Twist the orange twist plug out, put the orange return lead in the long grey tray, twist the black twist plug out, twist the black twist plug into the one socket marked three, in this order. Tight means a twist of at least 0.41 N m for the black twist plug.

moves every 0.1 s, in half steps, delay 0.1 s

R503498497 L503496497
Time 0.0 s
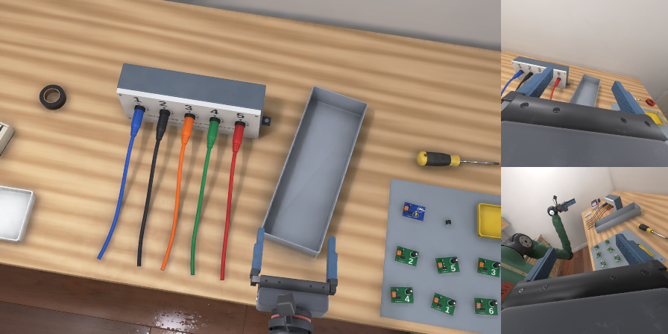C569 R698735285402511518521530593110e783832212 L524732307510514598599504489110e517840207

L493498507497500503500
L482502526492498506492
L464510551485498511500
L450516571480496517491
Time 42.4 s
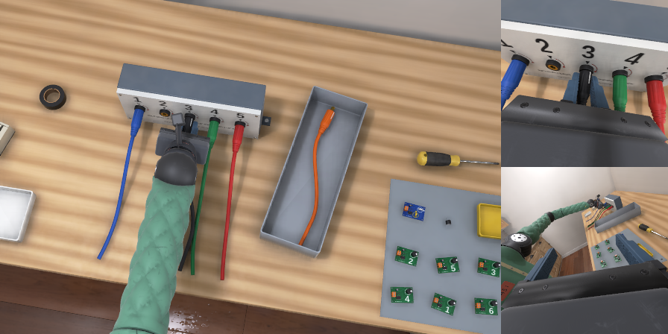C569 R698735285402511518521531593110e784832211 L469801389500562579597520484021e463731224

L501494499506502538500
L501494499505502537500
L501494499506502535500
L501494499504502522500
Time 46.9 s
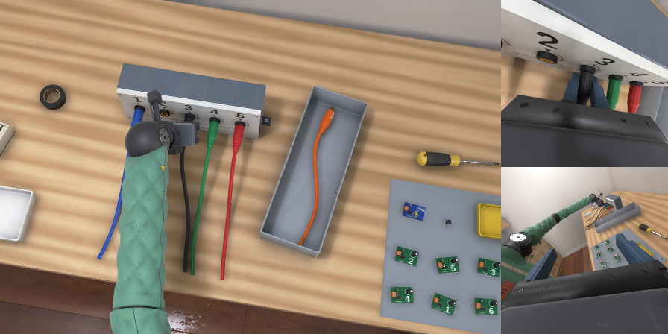C569 R698735285402511518521531593110e784832211 L471804389527580553596478484021e467741234

L497496497508500539500
L497496497508500539500
L499494499508500536500
L499494499508502539500
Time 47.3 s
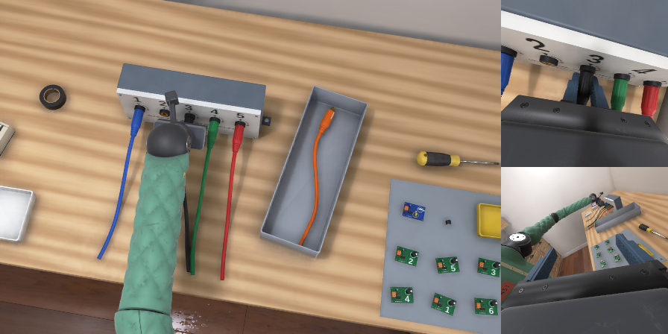C569 R698735285402511518521531593110e784832211 L469804389505582557599505484021e466739232

L497494497508502539500
L497494497508502539500
L497492497508502539500
L497492497506502541500
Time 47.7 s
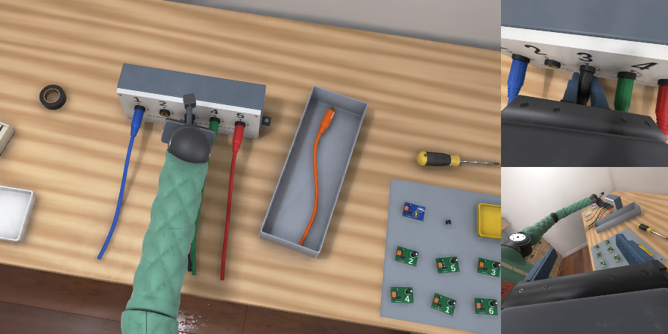C569 R698735285402511518521531593110e784832211 L468803389485578560594530485021e465739231

L499492499508502536500
L499492499507502531500
L501492499505502518500
hold
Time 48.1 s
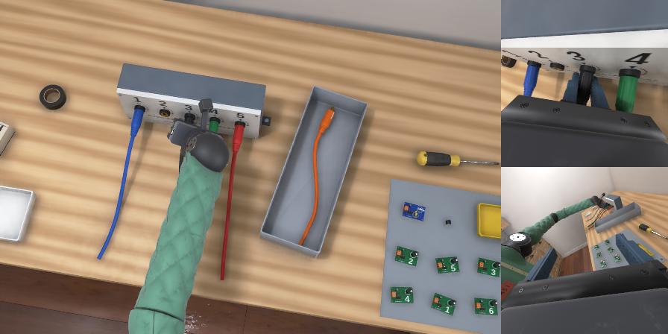C569 R698735285402511518521531593110e784832211 L467803389469571563586550486021e466739231

L503494497
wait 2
L501494493
L501494490
hold
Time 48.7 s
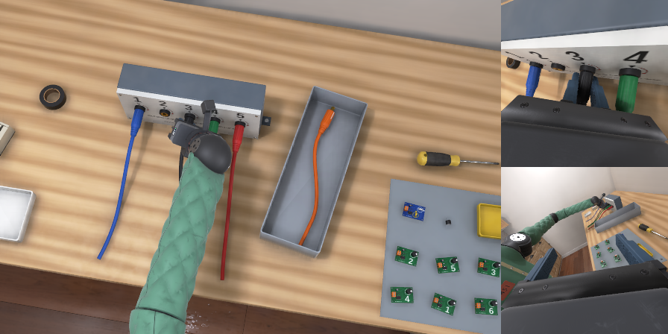C569 R698735285402511518521531593110e784832211 L467803389469571563585550486021e465739231

hold
L504494490499500504514
hold
hold
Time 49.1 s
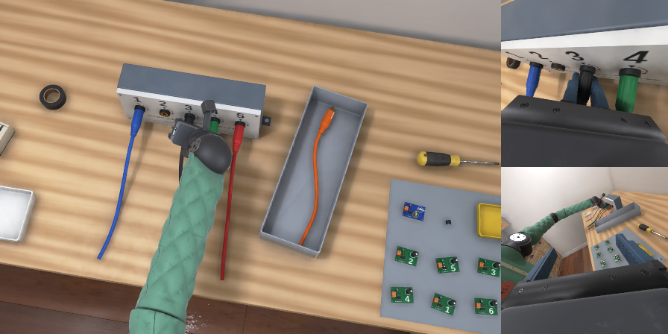C569 R698735285402511518521531593110e784832211 L467803389468571563585551486031e465739231

hold
L503496497501502501500
L508484485503502500500
L514464467506504500500
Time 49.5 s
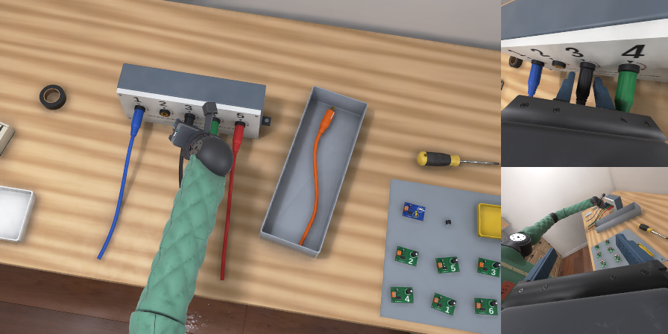C569 R698735285402511518521531593110e784832211 L467803388468570564584552486035e465737229

L524438444511506499500
L530420428514508496523
L527412422515508487500
L517412424511508475540
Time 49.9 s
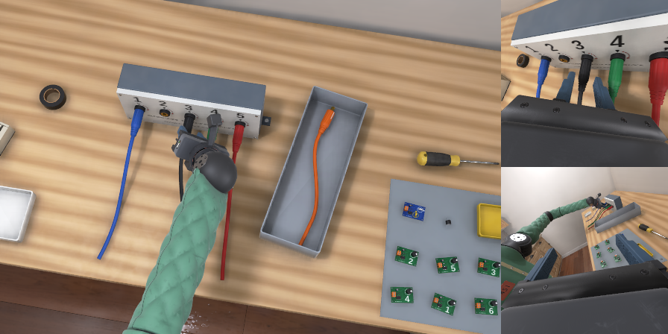C569 R698735285402511518521531593110e784832211 L471793379471566569584552486039e462726220

L505416429508508467535e495422425
L498420436507506463532e499432429
L496432451505504467500e501448442
L498450463503504476500e502466464
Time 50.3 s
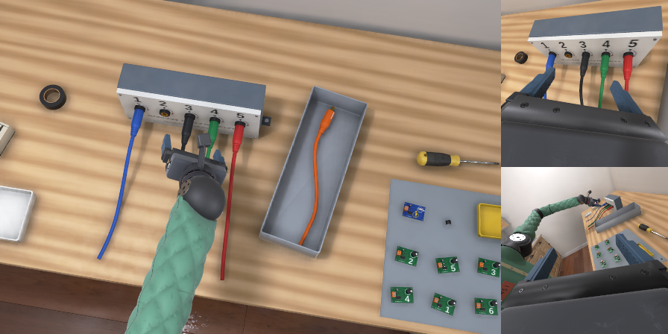C569 R698735285402511518521531593110e784832211 L473775363489565575593532485110e461704199

L499470480502502486500
hold
hold
hold
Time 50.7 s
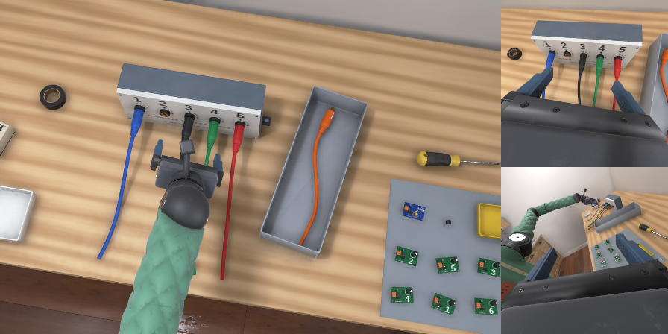C569 R698735285402511518521531593110e784832211 L473770360496565576596524484110e461702196

L503494497
hold
hold
hold
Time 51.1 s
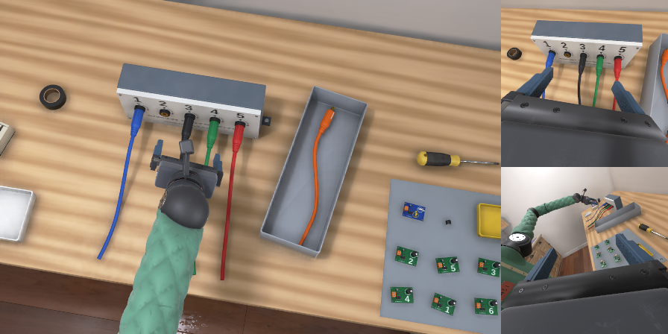C569 R698735285402511518521531593110e784832211 L473770360496565576596524484110e461702196

hold
hold
hold
hold
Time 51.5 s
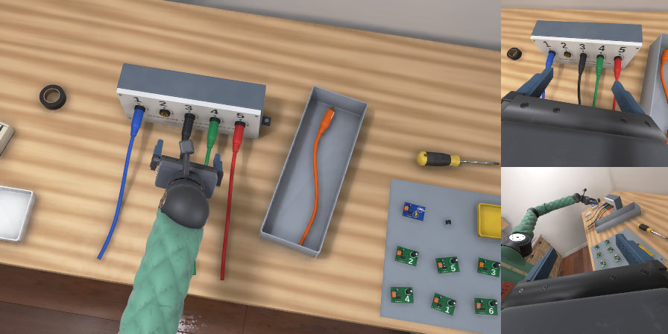C569 R698735285402511518521531593110e784832211 L473770360496565576596524484110e461702196

hold
hold
hold
hold
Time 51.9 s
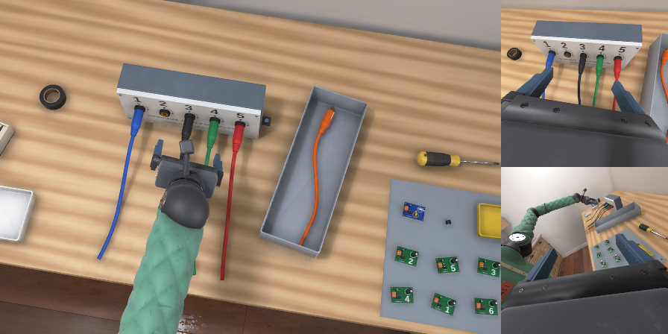C569 R698735285402511518521531593110e784832211 L473770360496565576596524484110e461702196

done
